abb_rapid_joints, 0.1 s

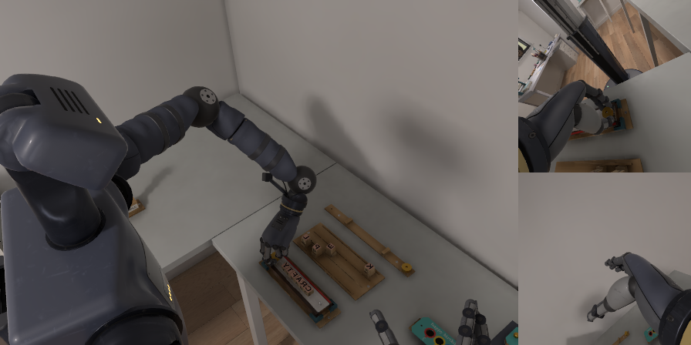R joints -22 35 38 142 -100 33 -117, 418 -277 1305, 50 87 3, 85 -50 20, 96, tips 15 -12 123, 21 106 124, 4 106 125, -13 107 122, -28 104 102. L joints 79 36 -126 76 -50 70 46, 409 231 866, -5 -2 -100, 91 41 -5, 16, tips 16 -30 124, 24 -61 126, 6 -63 125, -10 -42 56, -22 -42 51. Torso joints 829. Camera 145 -516 1878, 24 70 -67, 90 -42 -12
T_ROB_R: MoveAbsJ [-21.6,34.8,38.1,142.3,-100.0,32.6,-116.7], vmax, fine, tool0;
T_ROB_R: g_MoveTo 96.0;
T_ROB_R: Set_thumb [14.9,-12.0,123.1];
T_ROB_R: Set_index [21.1,105.6,124.2];
T_ROB_R: Set_middle [3.9,106.3,125.3];
T_ROB_R: Set_ring [-12.5,106.7,121.6];
T_ROB_R: Set_little [-28.1,104.4,102.2];
T_ROB_L: MoveAbsJ [79.0,36.0,-125.5,76.4,-50.4,70.1,45.9], vmax, fine, tool0;
T_ROB_L: g_MoveTo 16.5;
T_ROB_L: Set_thumb [16.0,-30.4,124.3];
T_ROB_L: Set_index [24.4,-60.8,125.7];
T_ROB_L: Set_middle [6.4,-63.0,125.1];
T_ROB_L: Set_ring [-9.8,-42.2,56.2];
T_ROB_L: Set_little [-22.1,-41.7,50.8];
Set_torso [829.3];

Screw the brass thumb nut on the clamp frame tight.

T_ROB_R: MoveAbsJ [-22.1,34.4,37.9,142.2,-99.4,32.2,-117.9], vmax, fine, tool0;
T_ROB_L: MoveAbsJ [78.6,29.0,-125.3,75.3,-61.7,79.3,33.4], vmax, fine, tool0;
T_ROB_L: g_MoveTo 2.0;
T_ROB_L: Set_thumb [15.5,-41.2,121.3];
T_ROB_L: Set_index [23.1,-54.6,123.8];
T_ROB_L: Set_middle [6.3,-58.0,123.1];
T_ROB_L: Set_ring [-9.9,-42.0,56.1];
T_ROB_L: Set_little [-21.6,-41.4,50.8];
Set_torso [832.5];
